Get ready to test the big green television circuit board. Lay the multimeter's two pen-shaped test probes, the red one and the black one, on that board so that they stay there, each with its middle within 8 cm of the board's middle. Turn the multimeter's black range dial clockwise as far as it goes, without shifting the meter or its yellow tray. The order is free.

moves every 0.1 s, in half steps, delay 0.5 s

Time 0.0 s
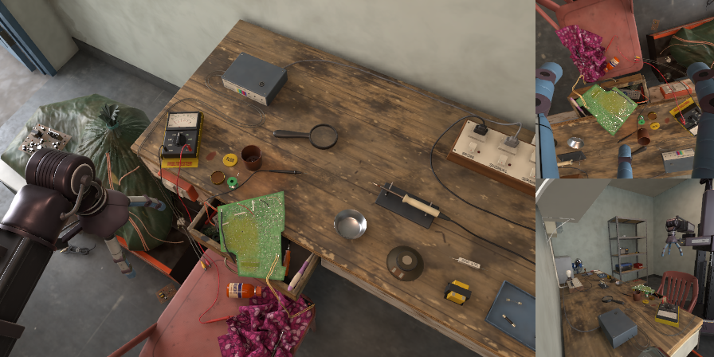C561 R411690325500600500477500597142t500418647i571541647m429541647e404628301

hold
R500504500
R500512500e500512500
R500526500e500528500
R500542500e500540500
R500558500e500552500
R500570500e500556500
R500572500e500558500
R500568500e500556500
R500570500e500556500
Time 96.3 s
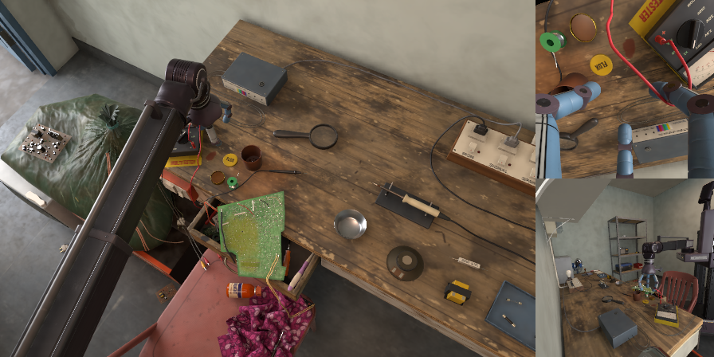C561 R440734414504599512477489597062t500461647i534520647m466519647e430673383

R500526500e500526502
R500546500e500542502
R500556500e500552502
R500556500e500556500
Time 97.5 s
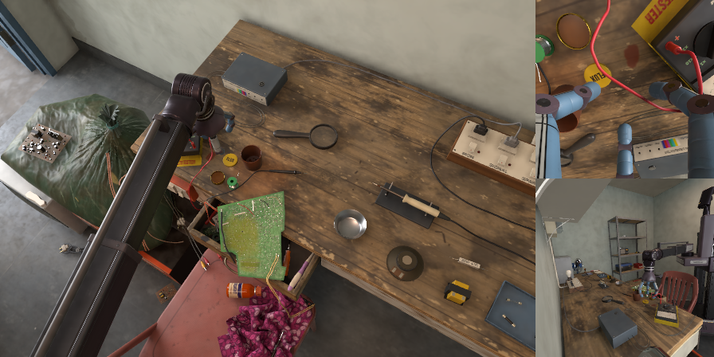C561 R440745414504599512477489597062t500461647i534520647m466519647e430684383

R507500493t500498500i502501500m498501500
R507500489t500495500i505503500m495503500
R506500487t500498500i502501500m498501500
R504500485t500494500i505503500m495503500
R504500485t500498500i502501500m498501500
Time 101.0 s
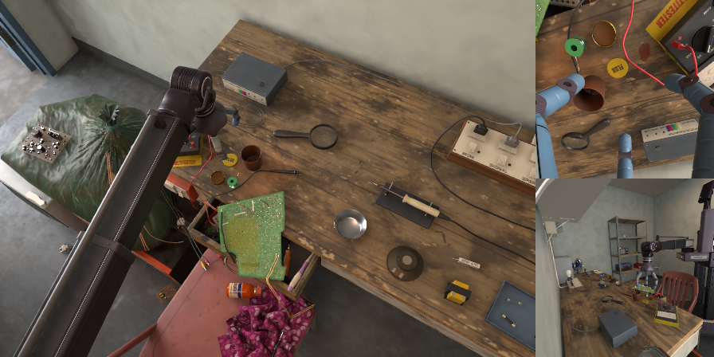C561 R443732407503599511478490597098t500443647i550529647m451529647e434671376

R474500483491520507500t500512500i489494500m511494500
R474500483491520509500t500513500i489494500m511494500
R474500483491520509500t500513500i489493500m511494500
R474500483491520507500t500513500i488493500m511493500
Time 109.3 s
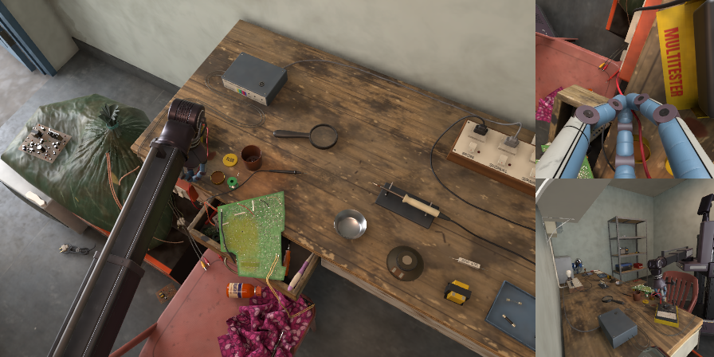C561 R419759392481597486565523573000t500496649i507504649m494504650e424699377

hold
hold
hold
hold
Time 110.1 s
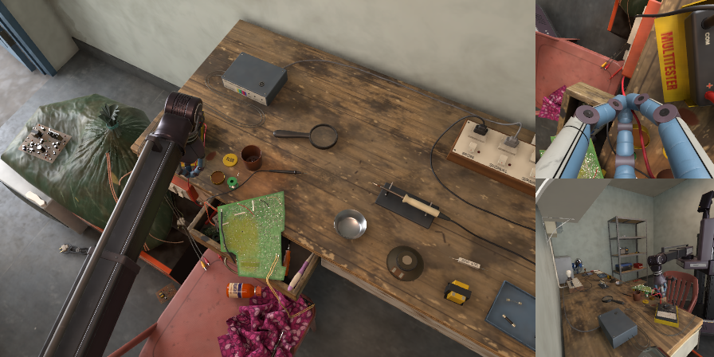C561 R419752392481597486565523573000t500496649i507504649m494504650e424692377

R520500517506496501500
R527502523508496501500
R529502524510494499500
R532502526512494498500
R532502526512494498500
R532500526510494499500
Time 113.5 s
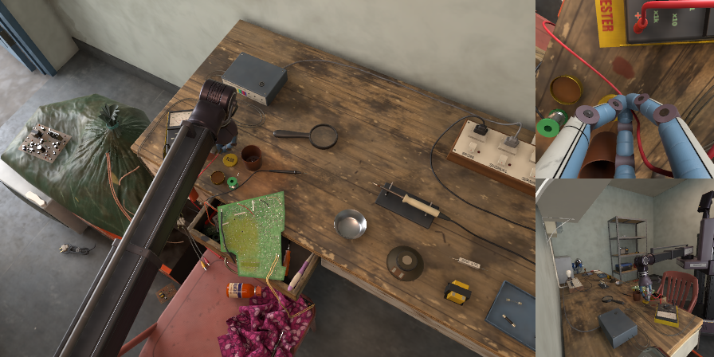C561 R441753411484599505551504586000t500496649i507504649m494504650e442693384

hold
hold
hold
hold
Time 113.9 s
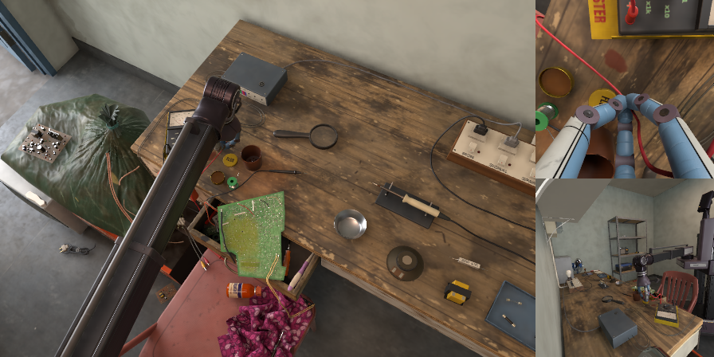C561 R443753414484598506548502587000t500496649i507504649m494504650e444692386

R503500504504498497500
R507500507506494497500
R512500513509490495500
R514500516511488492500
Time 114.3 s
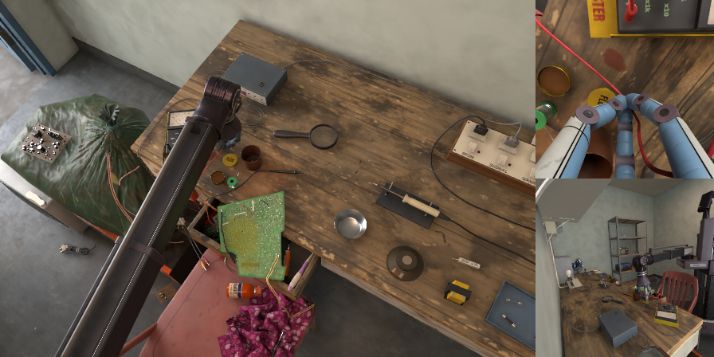C561 R443753414484598506548502588000t500496649i507504649m494504650e444692387

R515500520513488490500
R515500522513486490500
R515498522513486490500
R517498522511486490500
R517496520511486490500
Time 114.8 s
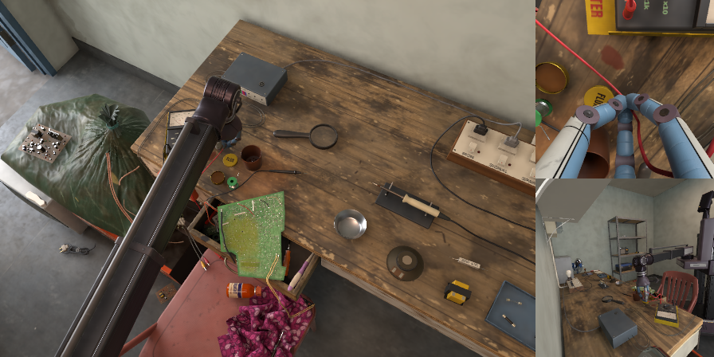C561 R444753415485599508546499589000t500496649i507504649m494504650e445692386

R517496520513486488500
R517496518511486490500
R515496518511488490500
R510498515507490493500
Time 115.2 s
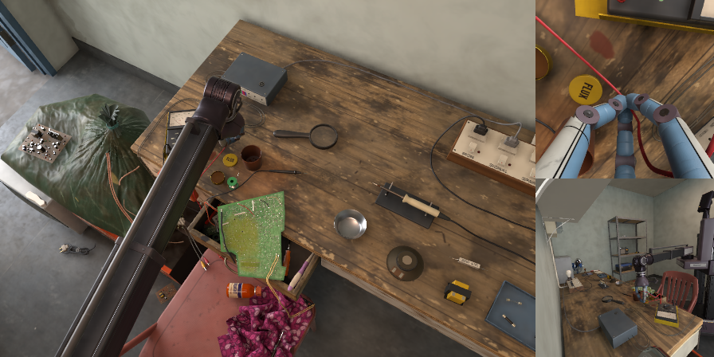C561 R447753419490598515538490592000t500496649i507504649m494504650e445693386

R507498509505494493500
hold
R502500502
hold
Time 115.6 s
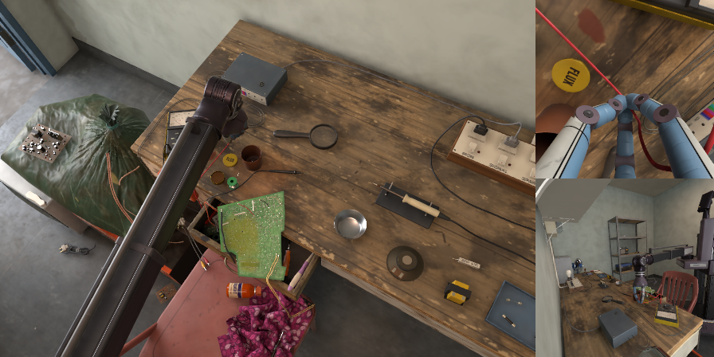C561 R450753422494598521530482594000t500496649i507504649m494504650e445692386

hold
R500500500
hold
hold
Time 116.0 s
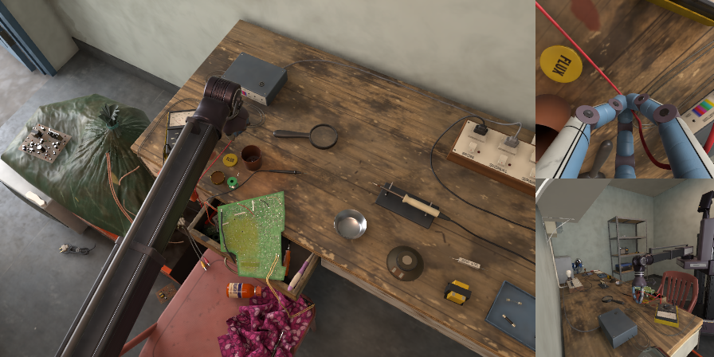C561 R451752424497597524525478594000t500496649i507504649m494504650e445692386

hold
hold
hold
hold
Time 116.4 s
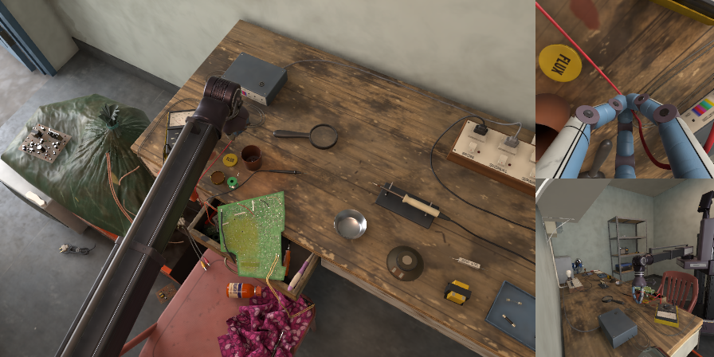C561 R451752425497597524525478594000t500496649i507504649m494504650e445692387

hold
hold
hold
hold
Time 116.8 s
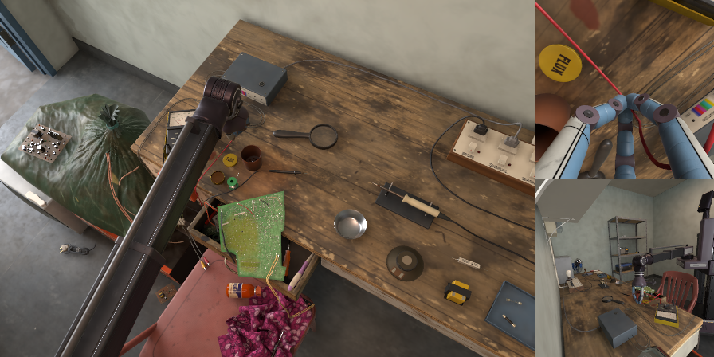C561 R451752425497597524525478594000t500496649i507504649m494504650e445692387

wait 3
R497500496498500502500
R495500493497502504500
R490502487495504507500
R488502483493506507500
R485502482491506509500
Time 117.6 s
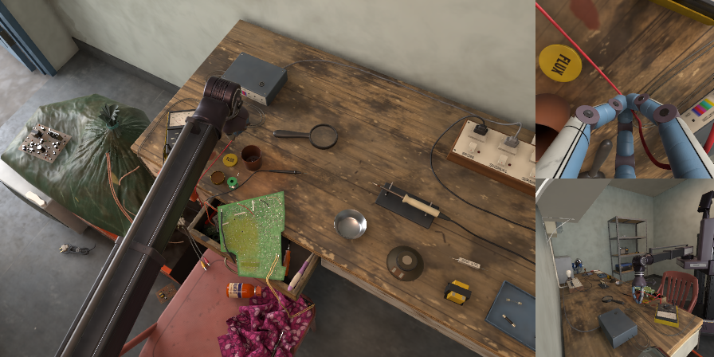C561 R451752425497597524525478594000t500496649i507504649m494504650e445692387

R485502482489508510500
R485502480489508510500
R485502480489508508500
R485502480489506508500
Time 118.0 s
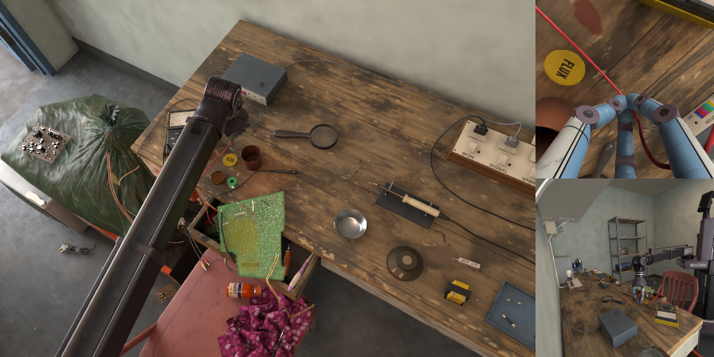C561 R450752423495597522527480594000t500496649i507504649m494504650e445692386

R485500482489506510500
R487500481489506510500
R488500483491506507500
R490500487493506505500
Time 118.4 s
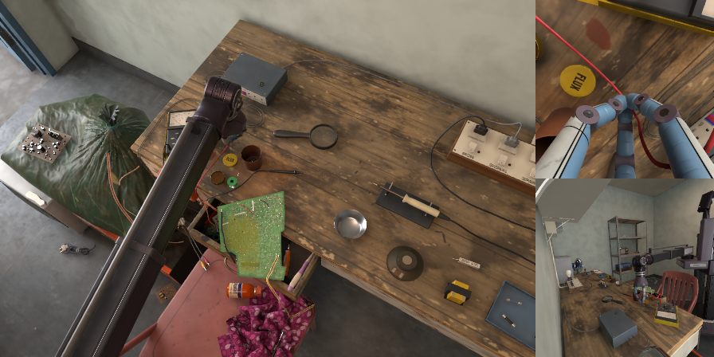C561 R448753420491598516532487594000t500496649i507504649m494504650e445692386

R493500491494504503500
R497500494496502503500
hold
hold
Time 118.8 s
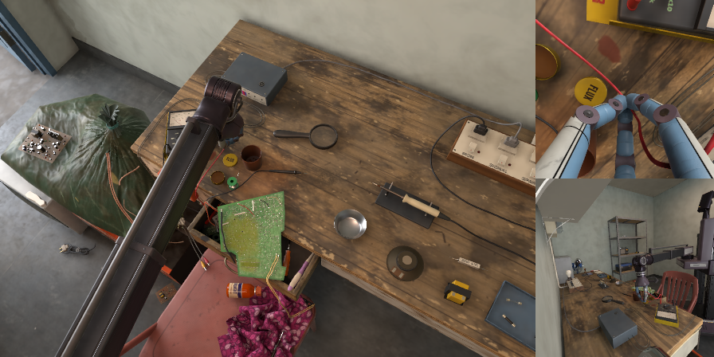C561 R445753416486598511535495593000t500496649i507504649m494504650e445692386

R500500500
hold
hold
Rt500509495i489493493m513492492
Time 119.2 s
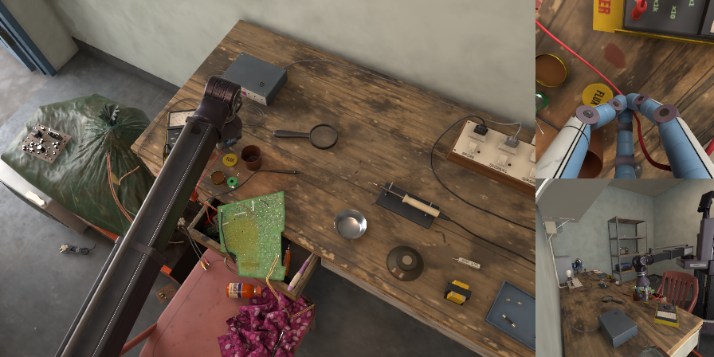C561 R444753415485598508538499593000t500496649i507505649m494504650e445692387

Rt500500497i497497496m504497495
Rt500490498i505502497m495503496
Rt500485500i508504498m491505497
Rt500490500i509505499m491505499
Rt500495500i506504500m493504500
Ri502502500m497501500
Rm499500500
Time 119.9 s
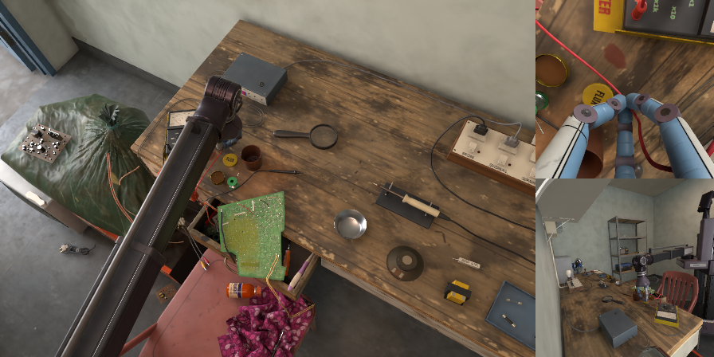C561 R444753415484598508538499593000t500494648i507505648m493504649e445692387

Rm501500500
hold
hold
hold
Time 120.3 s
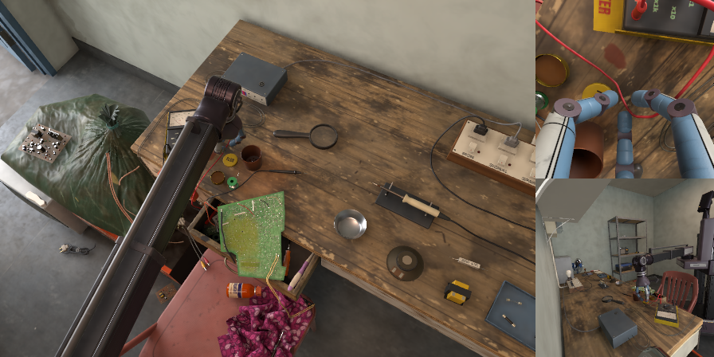C561 R444753415484598508538499593020t500483647i516509646m484509646e445692387

hold
hold
hold
hold
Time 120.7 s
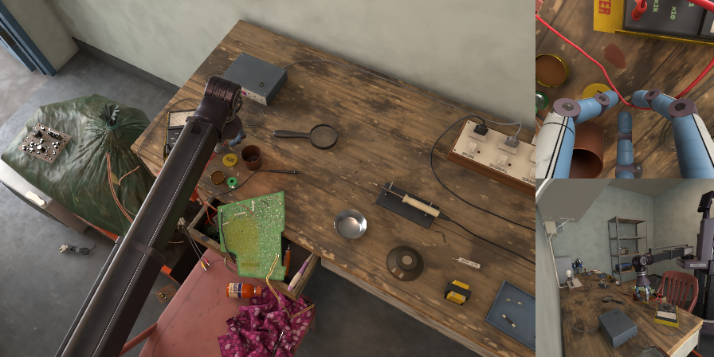C561 R444753415484598508538499593019t500482647i515509646m485509646e445692387

hold
hold
hold
hold
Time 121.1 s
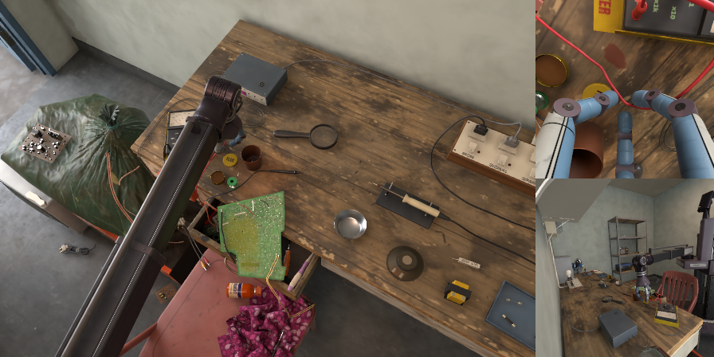C561 R444753415484598508538499593019t500482647i515509646m485509646e445692387

hold
hold
hold
hold
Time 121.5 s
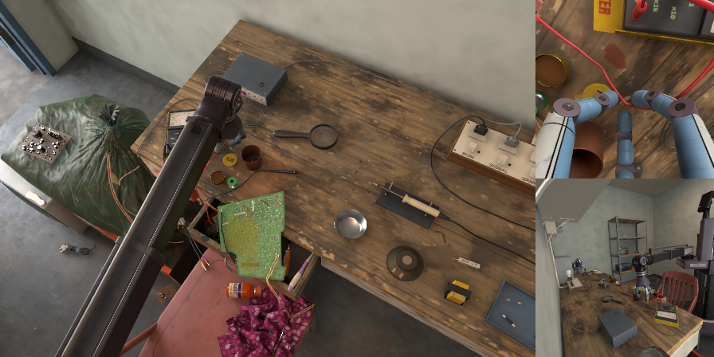C561 R444753415484598508538499593019t500482647i515509646m485509646e445692387

hold
hold
hold
hold
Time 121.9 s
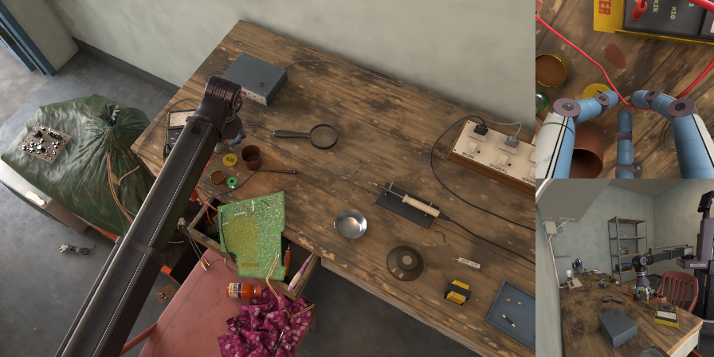C561 R444753415484598508538499593019t500482647i515509646m485509646e445692387

hold
hold
hold
hold
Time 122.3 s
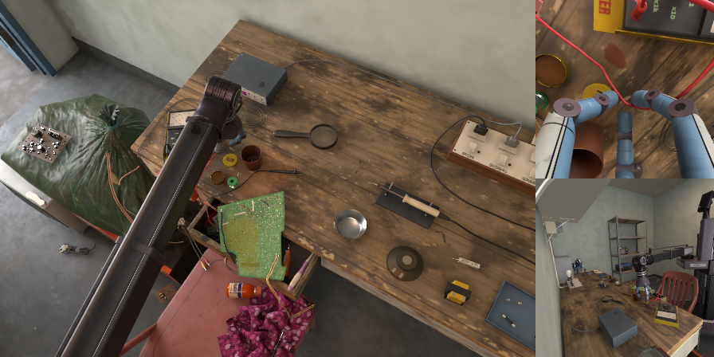C561 R444753415484598508538499593019t500482647i515509646m485509646e445692387

hold
hold
hold
hold
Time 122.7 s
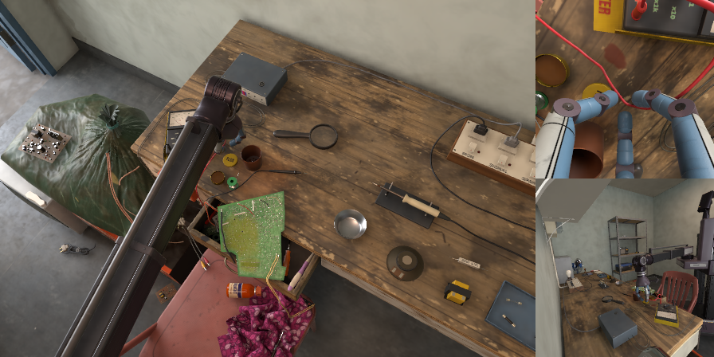C561 R444753415484598508538499593019t500482647i515509646m485509646e445692387

hold
hold
hold
hold
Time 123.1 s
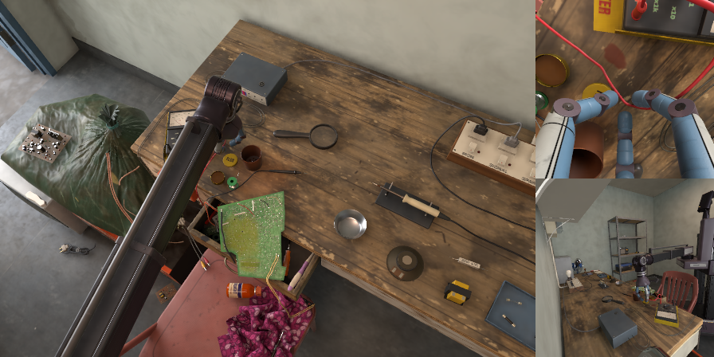C561 R444753415484598508538499593019t500482647i515509646m485509646e445692387

hold
hold
R497500496
R497500494
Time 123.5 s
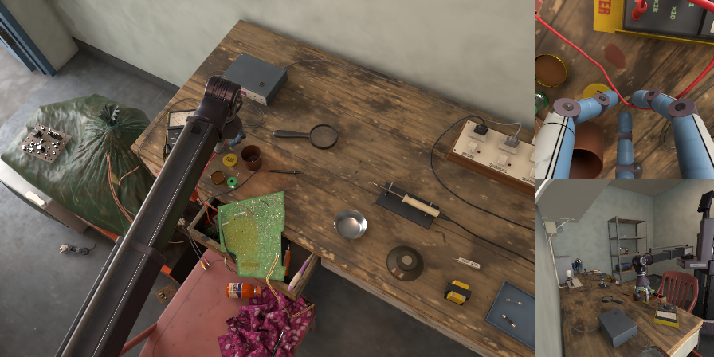C561 R444753415484598508538499593019t500482647i515509646m485509646e445692387

R495500491
R492500489
R490500487
R490500487
R492500489
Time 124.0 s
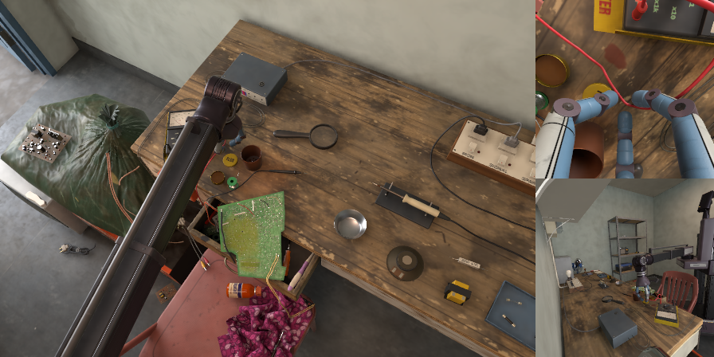C561 R444753415484598508538499593019t500482647i515509646m485509646e445692387

R492500489
hold
R495500495
R497500496
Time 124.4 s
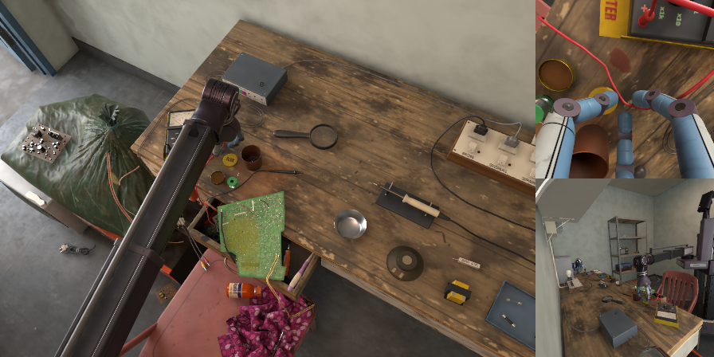C561 R442753413484598508538499593019t500482647i515509646m485509646e444692385

hold
hold
hold
hold
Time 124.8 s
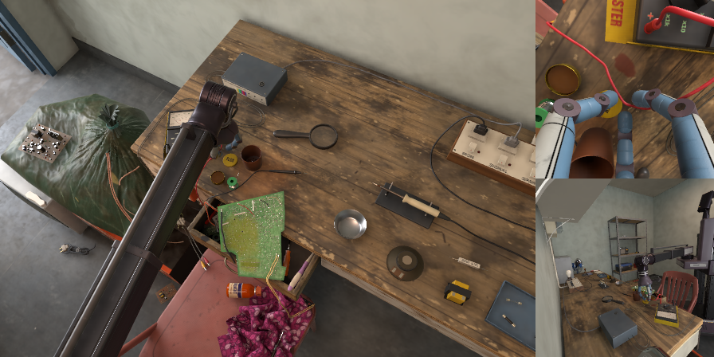C561 R441753411484598508538499593019t500482647i515509646m485509646e442692383

hold
R498500498
R496500497
R493500493
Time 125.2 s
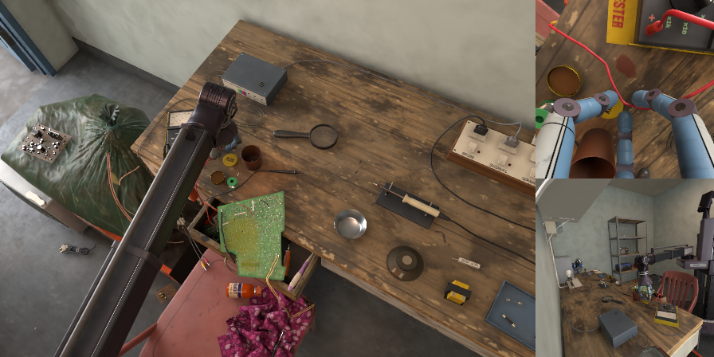C561 R441753411484598508538499593019t500482647i515509646m485509646e442692383

R490500489
R488500487
R488500487
R489500489
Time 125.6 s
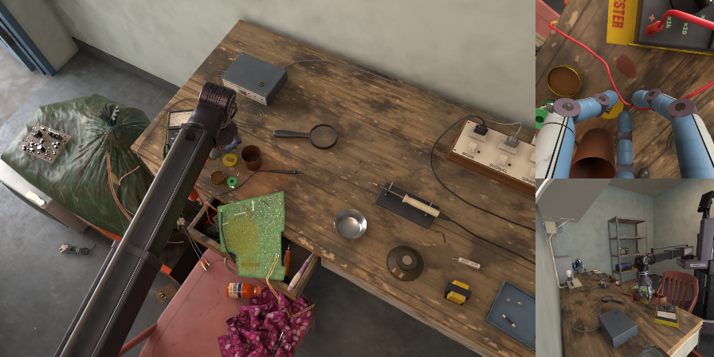C561 R441753411484598508538499593019t500482647i515509646m485509646e442692383

R490500489
R493500493
R495500495
hold
